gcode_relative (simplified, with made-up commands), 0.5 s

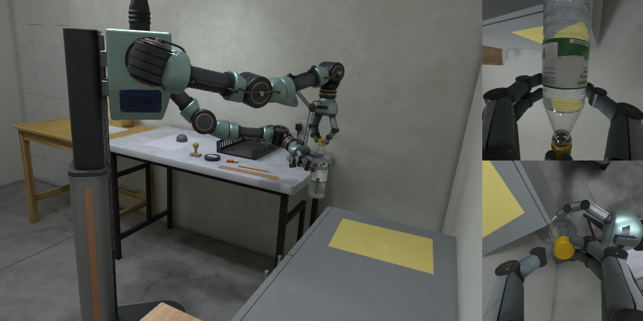R 677 -69 1047, 0 -1 -100, -40 92 -1, 21, tips 0 -19 145, 12 17 146, -12 20 146. L 675 -67 947, 32 -91 -26, 94 33 -1, 51, tips 0 36 145, 12 -32 146, -12 -32 146. Camera 30 -1219 1342, 28 92 -29, 96 -27 5

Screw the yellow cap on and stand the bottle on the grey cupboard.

T1 G91 G1 X-0.8 Y1.3 Z-0.5 A-0.2 B-0.4 C-42.8 S6.1
T2 G91 G1 X0.0 Y0.0 Z0.0 A0.0 B0.0 C0.0 S36.1
